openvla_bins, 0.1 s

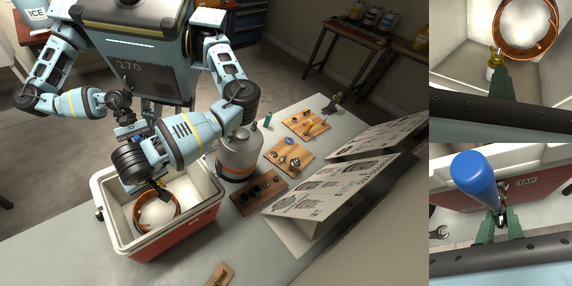R -263 45 768, 32 93 20, -83 38 -42, 21. L -190 118 639, -9 36 93, -82 50 -27, 0. Base. Camera 1542, 6 -65 -76

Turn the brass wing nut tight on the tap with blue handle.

128 128 128 128 128 128 1 123 135 130 128 128 128 0 128 128 128
